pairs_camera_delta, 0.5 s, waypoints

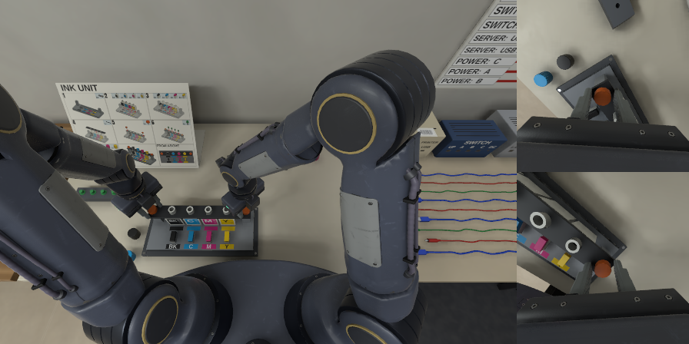R -38 108 698, 0 54 84, 70 -60 38, 35. L -313 109 699, 0 54 84, 59 -68 43, 35. Base. Head 0 57. Camera 1546, 0 -54 -84

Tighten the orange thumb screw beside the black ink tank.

R: position x=+0 y=+0 z=+0 rotation rx=+0.0 ry=-33.7 rz=-52.6 | L: position x=+0 y=+0 z=+1 rotation rx=-0.2 ry=-35.3 rz=-55.2 | base forward=+0 left=+0 turn_left=+0.0
